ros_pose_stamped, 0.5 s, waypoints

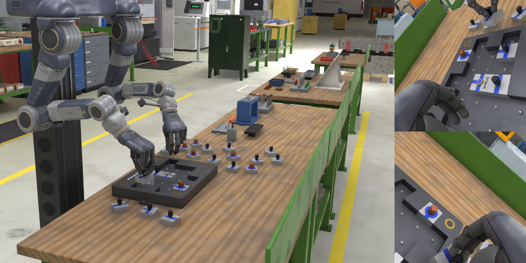R 366 -199 109, 4 5 -100, 99 14 5, 5, tips 15 36 124, 24 56 125, 6 57 126, -10 43 56, -22 42 51. L 333 76 92, 2 -4 -100, -72 70 -4, 26, tips 15 -26 124, 24 -67 125, 6 -67 125, -10 -40 62, -21 -39 57. Base. Camera 1036 -1453 640, -35 90 -27, 93 37 2
right_pose: {position: {x: 0.3657, y: -0.1991, z: 0.1089}, orientation: {x: -0.654, y: -0.756, z: -0.032, w: 0.001}}
right_gripper: {position: 0.0052}
right_thumb: {thumb_x: 0.0149, thumb_y: 0.0364, thumb_z: 0.1242}
right_index: {index_x: 0.0242, index_y: 0.0559, index_z: 0.1253}
right_middle: {middle_x: 0.0060, middle_y: 0.0572, middle_z: 0.1258}
right_ring: {ring_x: -0.0098, ring_y: 0.0429, ring_z: 0.0558}
right_little: {little_x: -0.0221, little_y: 0.0420, little_z: 0.0509}
left_pose: {position: {x: 0.3334, y: 0.0758, z: 0.0919}, orientation: {x: -0.389, y: 0.921, z: -0.024, w: 0.000}}
left_gripper: {position: 0.0261}
left_thumb: {thumb_x: 0.0145, thumb_y: -0.0262, thumb_z: 0.1239}
left_index: {index_x: 0.0239, index_y: -0.0675, index_z: 0.1250}
left_middle: {middle_x: 0.0060, middle_y: -0.0672, middle_z: 0.1250}
left_ring: {ring_x: -0.0096, ring_y: -0.0401, ring_z: 0.0617}
left_little: {little_x: -0.0214, little_y: -0.0394, little_z: 0.0569}
base: {forward: 0.0000, left: 0.0000, turn_left: 0.000}

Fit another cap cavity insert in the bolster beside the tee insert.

right_pose: {position: {x: 0.3299, y: -0.0821, z: 0.1009}, orientation: {x: -0.532, y: -0.845, z: -0.057, w: 0.013}}
right_gripper: {position: 0.0000}
right_thumb: {thumb_x: 0.0159, thumb_y: 0.0472, thumb_z: 0.1209}
right_index: {index_x: 0.0228, index_y: 0.0502, index_z: 0.1233}
right_middle: {middle_x: 0.0058, middle_y: 0.0513, middle_z: 0.1233}
right_ring: {ring_x: -0.0098, ring_y: 0.0421, ring_z: 0.0564}
right_little: {little_x: -0.0218, little_y: 0.0420, little_z: 0.0508}
left_pose: {position: {x: 0.3410, y: 0.2188, z: 0.0919}, orientation: {x: -0.439, y: 0.899, z: -0.005, w: 0.000}}
left_gripper: {position: 0.0267}
left_thumb: {thumb_x: 0.0147, thumb_y: -0.0258, thumb_z: 0.1239}
left_index: {index_x: 0.0239, index_y: -0.0678, index_z: 0.1250}
left_middle: {middle_x: 0.0060, middle_y: -0.0674, middle_z: 0.1250}
left_ring: {ring_x: -0.0096, ring_y: -0.0403, ring_z: 0.0651}
left_little: {little_x: -0.0208, little_y: -0.0390, little_z: 0.0591}
base: {forward: 0.0003, left: -0.0006, turn_left: -0.001}
